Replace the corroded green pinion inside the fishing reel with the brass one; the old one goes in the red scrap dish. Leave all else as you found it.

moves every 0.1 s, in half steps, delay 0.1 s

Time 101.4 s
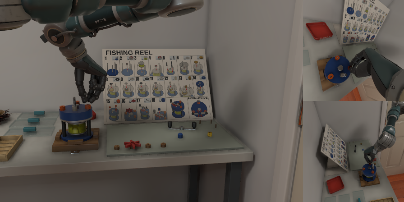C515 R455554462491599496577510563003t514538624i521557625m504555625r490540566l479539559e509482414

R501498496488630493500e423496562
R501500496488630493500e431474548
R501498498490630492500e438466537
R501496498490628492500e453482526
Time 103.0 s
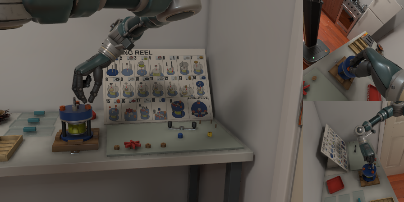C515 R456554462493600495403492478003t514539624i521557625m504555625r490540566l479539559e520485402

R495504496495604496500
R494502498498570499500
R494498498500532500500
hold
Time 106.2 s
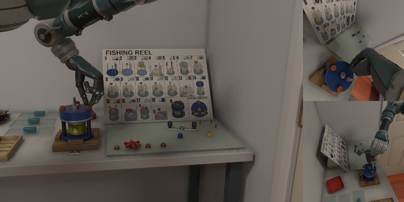C515 R456556463492600496587509548001t516541624i520558626m504555625r490540566l479539559e505475416

R497504492508374507500t497489500e592528412
R496504494508374507500t496489500i500500499
R496502494510378508500
R496498494511392509500t500502500i498497500m500501500
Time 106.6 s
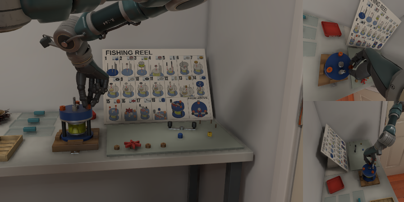C515 R456557462493600494519507598013t513529624i522559625m504555625r490540566l479539559e522481398

R498498495510408508500t502507500i497495500
R497498497509420506500t502508500i497493499
R497498497505446504500i498491498
R499498497503474503500t501505500i500490497m501499499
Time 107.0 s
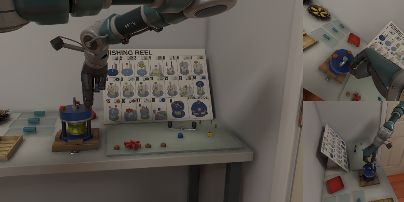C515 R456556462493600496464501593007t514535625i519558626m504557625r490540566l479539559e527483389

R499490497499504504500t501508499m501498499
R499482497497526501500t501510498m501497499
R499484497494556498500t501509498m500497500e494512515
R498490499493582497500t500501500m499498500e484512534
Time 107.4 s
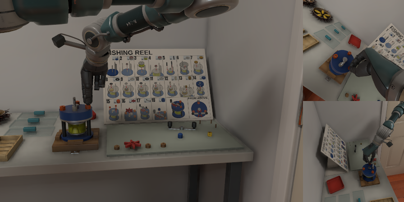C515 R456554462493600496479503598000t515541624i519552625m505554625r490540566l479539559e527484389

R496498499491600496500t500498500m499501500e467502560
R497498503491614494500t500497500
R499500504492624493500
R499500502490628492500m500501501e422488596
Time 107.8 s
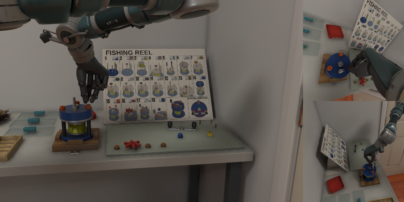C515 R456554462491600496552508585000t515538625i519550624m504555625r490540566l479539559e518484404

R498498499490628492500
R501496498490628492500
R500498496488628493500e423486562
R501500496487628495500e425468552
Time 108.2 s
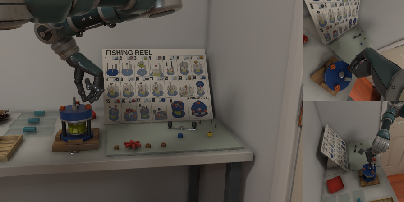C515 R456554462491600496599509512000t515537624i519550624m504556626r490540566l479539559e502483420

R501496498490630494500e434464540
R501496498490630494500
R499496497491628494500
R500500496490626494500e493524506
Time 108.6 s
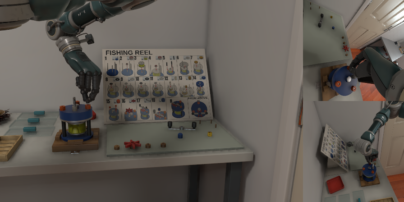C515 R456554462492600496578504438000t515537624i519550624m504556626r490540566l479539559e494478425

R500500494490626494500
R498498495491626494500
R498500495491626494500
R498502495491626494500e553514465
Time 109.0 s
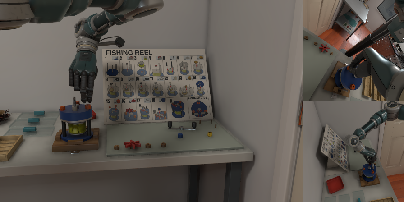C515 R456554462492600496490495401000t515537624i519550624m504556626r490540566l479539559e498484423

R498504495493608497500
R498502495496564499500
hold
hold
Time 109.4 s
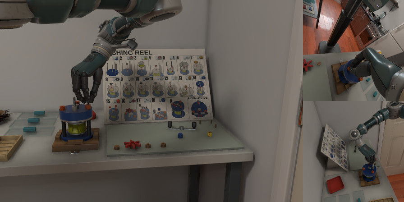C515 R456554461492600496443492418000t515537624i519550624m504556626r490540566l479539559e505485418

hold
hold
R501498496500500500500
hold
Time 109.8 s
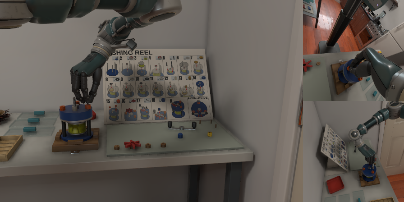C515 R456554462492600496444492418000t515537625i519550624m504556626r490540566l479539559e505485418

hold
hold
R497508497
R497516497500496500500
R499514497502478501500
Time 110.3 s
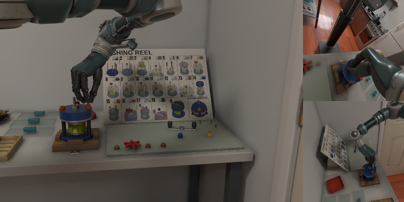C515 R456556461492600496444492418000t515537624i519550624m504556626r490540566l479539559e505486418

R500506500506454502500
R500506500507420503500t501502500
R500506500509392504500
R497506501509376504500
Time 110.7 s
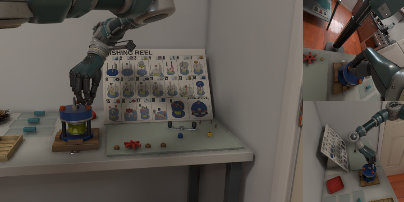C515 R456556461491600496480494402000t515538625i519550624m504556626r490540566l479539559e498485423

R497506501509372504500t501502499
R497506501509372504500
R497506501511372504500t500501499e492478503
R498506499510372506500t499500500
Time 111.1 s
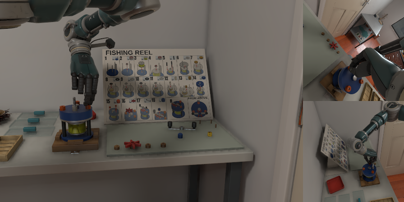C515 R456556462492600496563502422000t515538624i519550624m504556626r490540566l479539559e493482426

R496506499509372506500
R496506499509372506500e534476475
R494506498510372506500
R495506496510372506500t501501500
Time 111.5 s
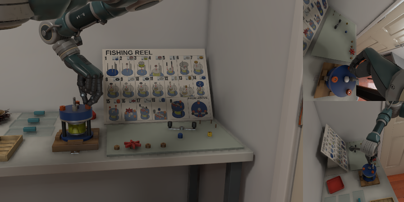C515 R456556462492600496600508500000t514537625i519549623m504556626r490540566l479539559e500477421

R494506493509372506500
R494506493509372506500
R493506491509380506500
R495504491507418503500e564528433
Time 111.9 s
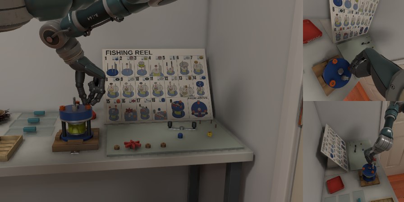C515 R456556463492600495563509577000t515537625i519549624m504556626r490540566l479539559e515478407

R497504492504460501500e535520462
R498498495502486501500
R498494495
R498492495
